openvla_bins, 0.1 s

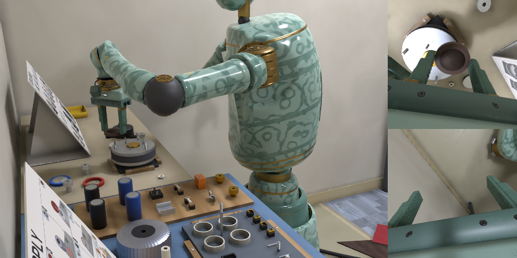R 249 -76 1981, 5 94 33, 0 33 -94, 110. L -236 -2 1232, 3 95 32, -88 -13 45, 57. Base. Camera 1328, -3 -95 -32

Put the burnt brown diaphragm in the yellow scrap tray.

128 128 128 128 128 128 255 128 128 128 128 128 128 125 130 128 126
